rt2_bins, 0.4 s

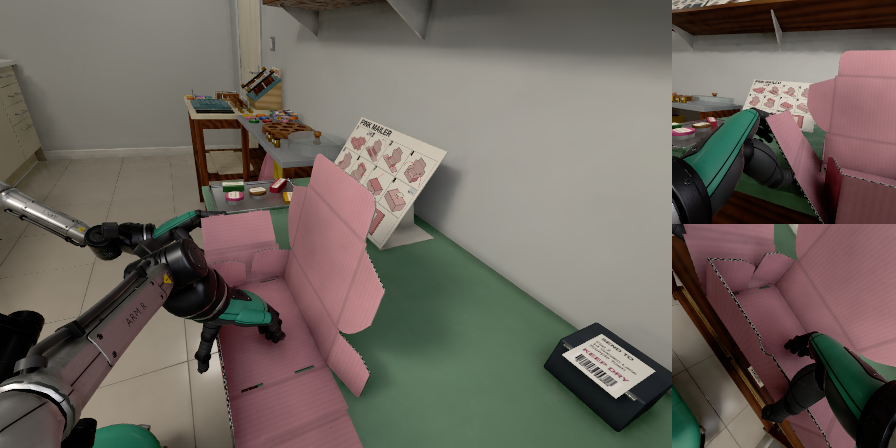R 417 -62 24, -10 -6 -99, 91 39 -12, 96, tips 16 -8 123, 21 106 124, 4 106 125, -13 107 122, -28 104 102. L 441 184 69, 78 -43 -45, -63 -52 -58, 57, tips 15 -11 124, 21 -83 125, 4 -84 125, -12 -84 122, -27 -83 111. Base. Camera 375 -423 457, 43 76 -49, 89 -44 9

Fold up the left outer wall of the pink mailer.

0 128 128 128 128 128 128 0 128 128 128 128 128 128 128 128 128 128 128 128 128 128 128 133 111 136 184 127 127 96 127 129 128 128 128 128 128 128 128 128 128 128 128 128 128 128 128 128
